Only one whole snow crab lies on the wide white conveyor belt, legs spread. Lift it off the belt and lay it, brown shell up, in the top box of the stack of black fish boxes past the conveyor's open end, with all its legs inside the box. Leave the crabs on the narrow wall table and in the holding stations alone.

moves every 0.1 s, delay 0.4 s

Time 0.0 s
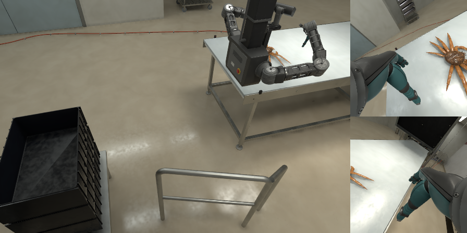C545 R776725686505599514590490541096t515488623i521606624m504606625r487607622e748715584 L704758780509600499533496406096t515512623i521394624m504394625r487393622e619693772

hold
B501500503
B502500510
B504500519
B506500530
B508499540
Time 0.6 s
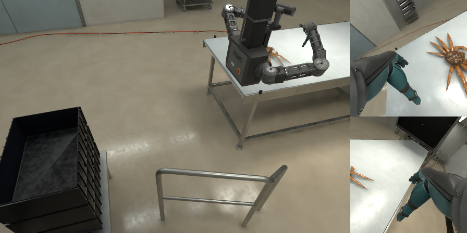C545 R776725686505599514590490541096t515488623i521606624m504606625r487607622e748715584 L704758780509600499533496406096t515512623i521394624m504394625r487393622e619693772

B509499549
B511499556
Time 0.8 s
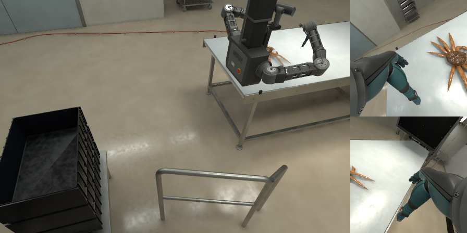C545 R775725689504599515589490544096t515488623i521606624m504606625r487607622e750715587 L701758781509600499535496406096t515512623i521394624m504394625r487393622e616693772

B513498564
B515497571
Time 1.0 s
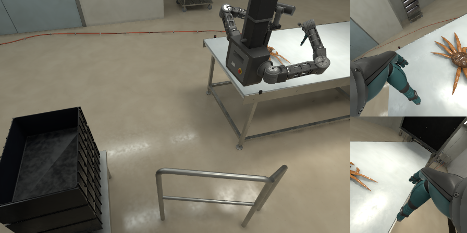C545 R774725697504599515587490548096t515488623i521606624m504606625r487607622e754715593 L695758785509600500540496409096t515512623i521394624m504394625r487393622e611693770

B516497576
B517496580
